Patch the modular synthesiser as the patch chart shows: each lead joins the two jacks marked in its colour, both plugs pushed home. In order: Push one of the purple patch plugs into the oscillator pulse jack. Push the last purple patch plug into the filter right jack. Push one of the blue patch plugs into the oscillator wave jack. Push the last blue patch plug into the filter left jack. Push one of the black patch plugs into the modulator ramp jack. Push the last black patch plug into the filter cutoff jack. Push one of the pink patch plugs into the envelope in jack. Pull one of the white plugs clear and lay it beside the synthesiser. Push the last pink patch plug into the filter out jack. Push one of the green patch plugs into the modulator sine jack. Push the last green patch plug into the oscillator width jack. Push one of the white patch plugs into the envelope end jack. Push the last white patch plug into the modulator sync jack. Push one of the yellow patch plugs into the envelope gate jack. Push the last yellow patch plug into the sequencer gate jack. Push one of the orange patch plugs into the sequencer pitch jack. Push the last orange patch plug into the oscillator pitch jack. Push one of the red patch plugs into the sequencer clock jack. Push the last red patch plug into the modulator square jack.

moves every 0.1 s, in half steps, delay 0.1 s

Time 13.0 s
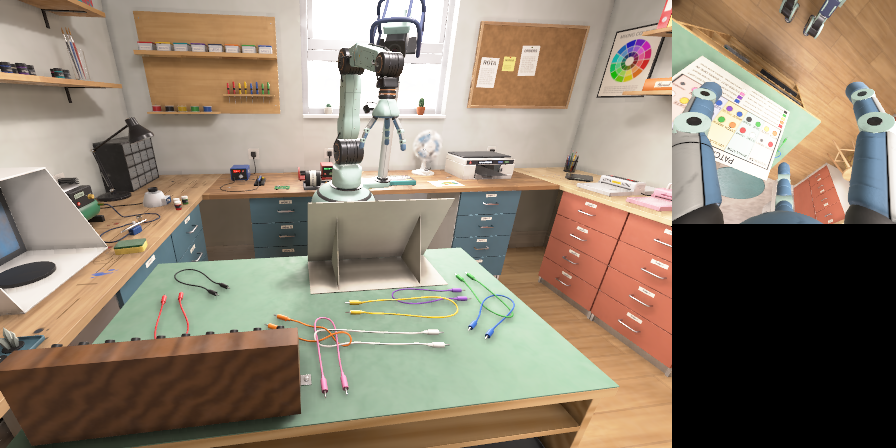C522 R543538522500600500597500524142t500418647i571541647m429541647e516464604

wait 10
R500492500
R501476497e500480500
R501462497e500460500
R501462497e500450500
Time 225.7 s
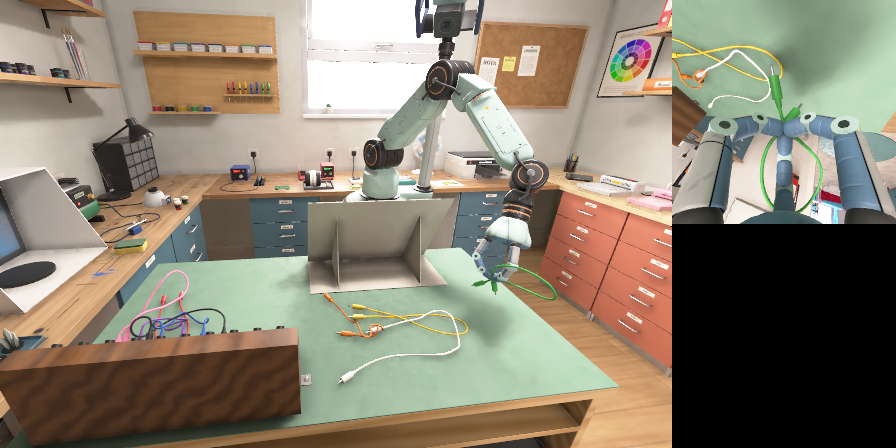C522 R595599400469588464586509449003t500491633i508504631m492506634e579489480

R509516496517424535500
R509516496516424537500
R509516496516424537500
R508516497518424536500
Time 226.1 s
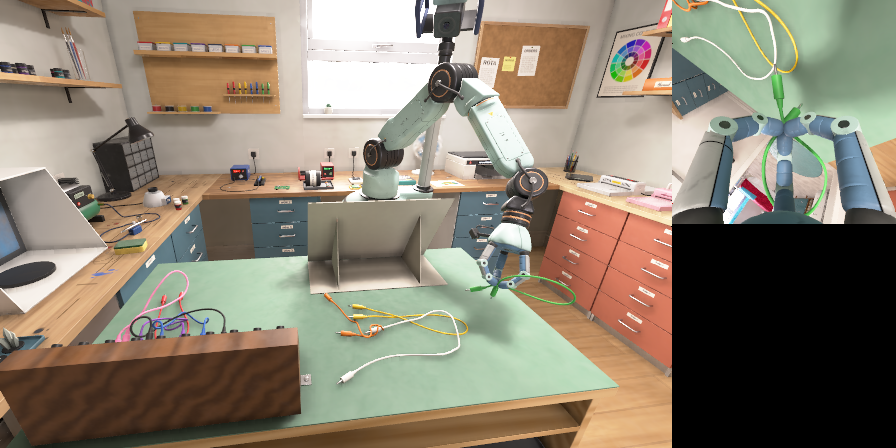C522 R597603399469585456593537506003t500491633i508504631m492506634e581491479

R507516495517426539500
R507518495517426539500
R509518496517426539500
R508518497517426542500
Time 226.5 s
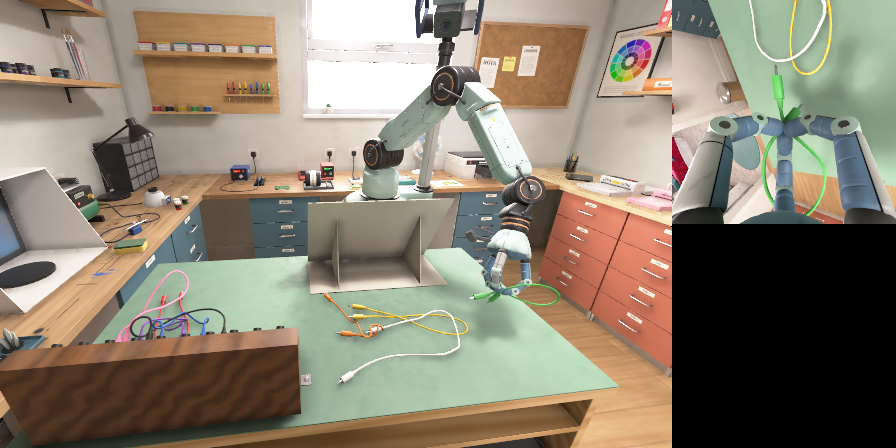C522 R599607397471582451560556558003t500491633i508504631m492506634e583493478

R508518497517426542500
R507516495516428540500
R507516495517428542500
R507518495518428543500
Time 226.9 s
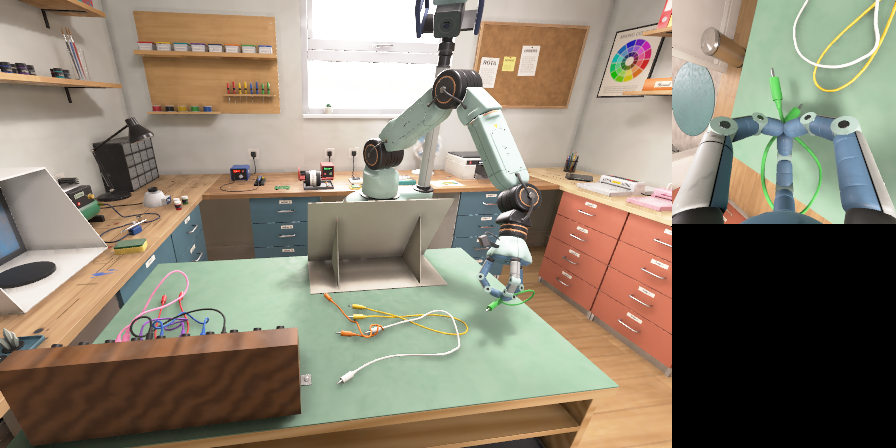C522 R601610396474580446501556583003t500491633i508504631m492506634e584495477

R507518495515428543500
R505518497515428543500
R506518498515428543500
R505518497514428544500
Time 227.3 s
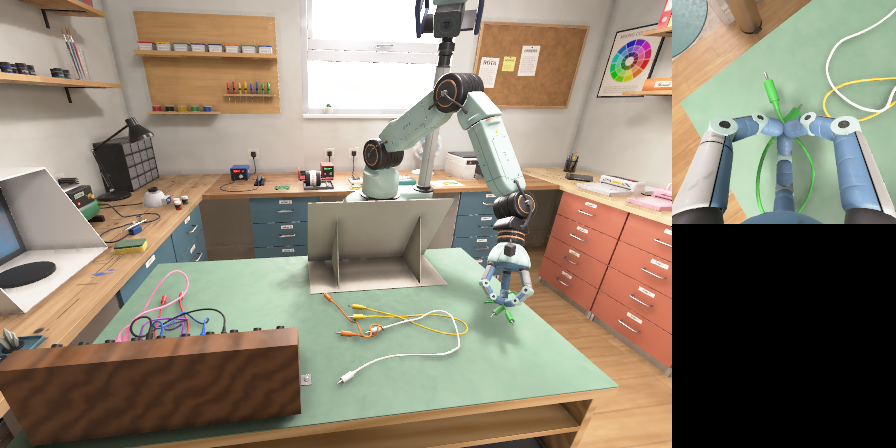C522 R602614395478579442441536572003t500491634i508504631m492506634e585497476

R505518497515428546500
R505518497515430546500
R505518497512430545500
R503520498511428544500
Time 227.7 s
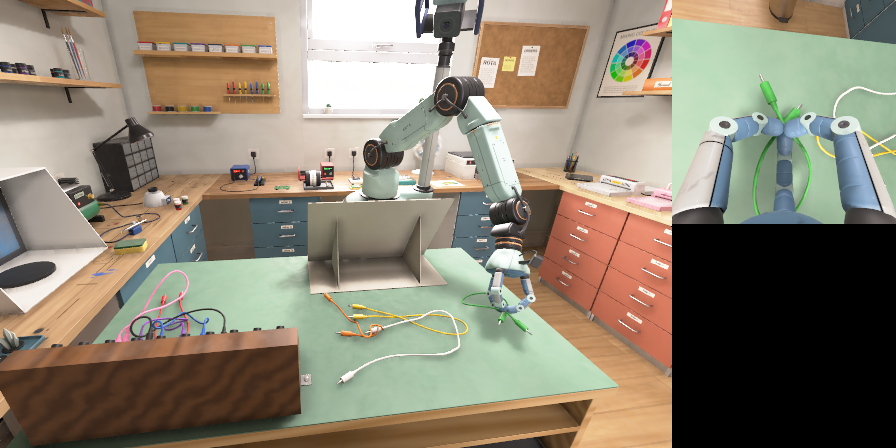C522 R604618395482578440405503531003t500491634i508504631m492506634e585499474

R502520499511430544500
R502522499511436541500
R503530498508460526500
R503534498505486511500
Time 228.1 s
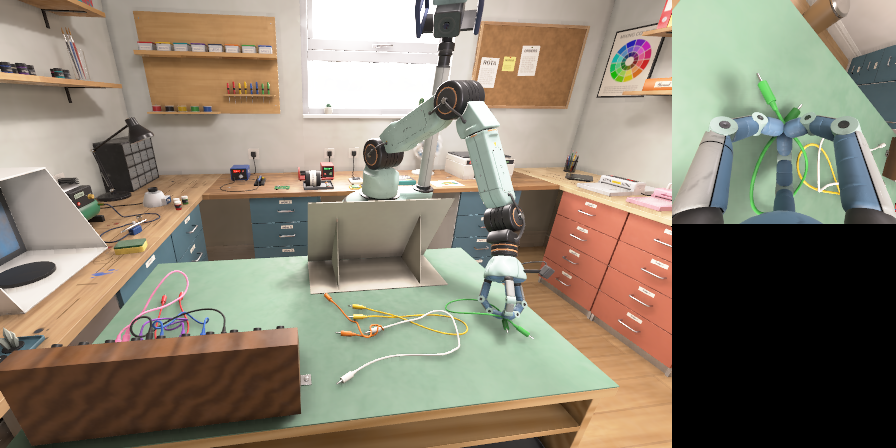C522 R604623394488578439406471482003t500491634i508504631m492506634e585502473

R502524499t500505496i496498498m508495494
R500508500500500500500t500504497i498499499m506496496
Rm505496496
hold
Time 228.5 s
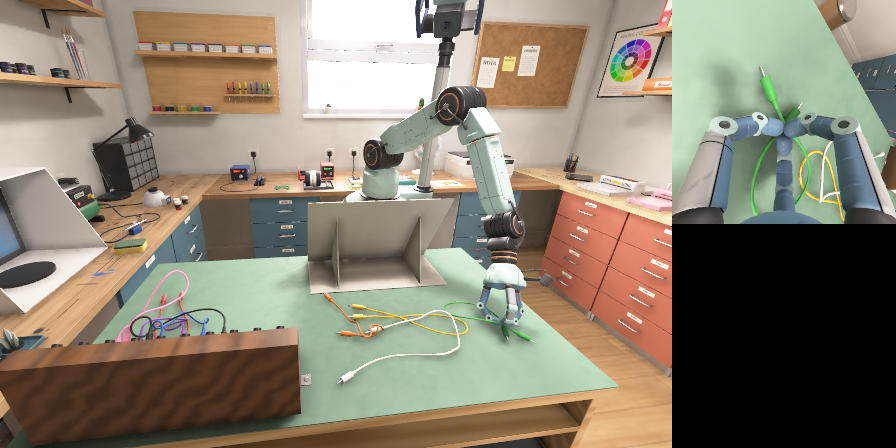C522 R605627394487579440407469479003t500491634i508504631m492506634e586505471

hold
R500508500
R501518502
R501516502
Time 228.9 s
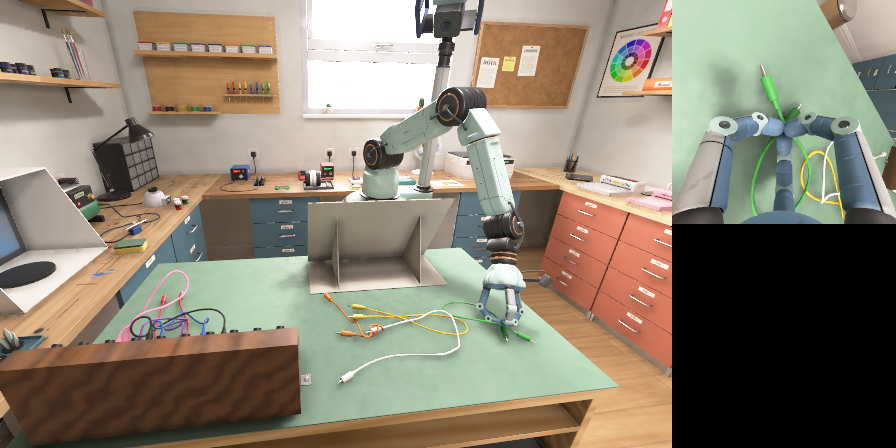C522 R604629394487579440407469479003t500491634i508504631m491506634e586506471

R500506500
hold
hold
Ri499500500
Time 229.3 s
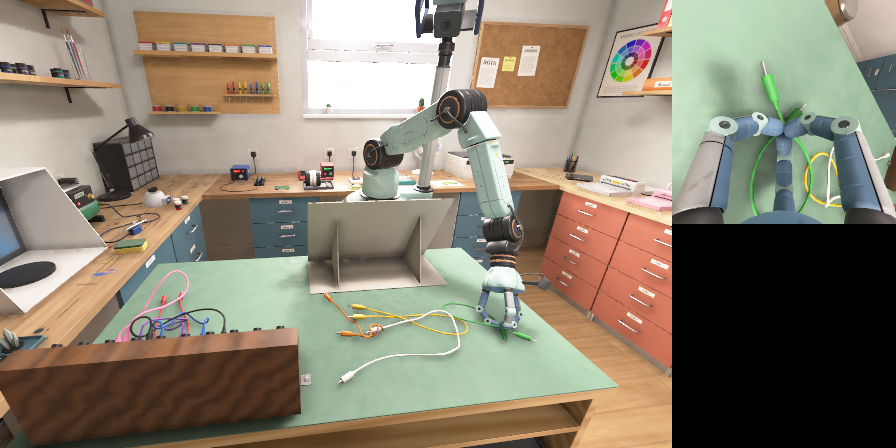C522 R605630394487579440407469480003t500491634i508504631m491505634e586507470

Rt500502498i500500501m504497497
Rt500497498i504502501m499500497
Rt500492499i507504501m494503498
Rt500492500i507505502m493504499
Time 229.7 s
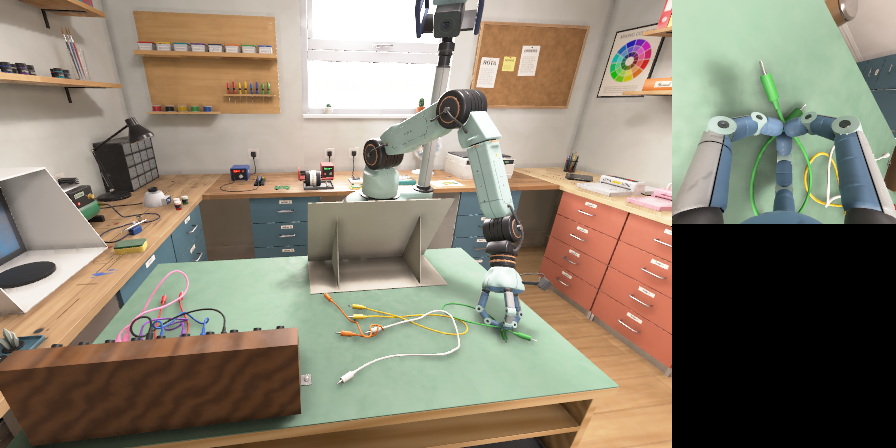C522 R605630394487579440407469479005t500489632i510505631m491505633e586507470

Ri505504501
Rt500498500
hold
hold
